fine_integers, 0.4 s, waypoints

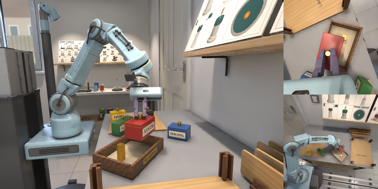R 398 -419 141, -11 -57 -81, -98 19 0, 13. Base. Camera 333 -955 291, 14 98 -16, 99 -15 -2
39823,-41864,14057,16647,-20110,5296,1340,0,0,0

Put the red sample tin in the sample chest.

38611,-44329,13480,16347,-20339,5309,644,0,-2,0
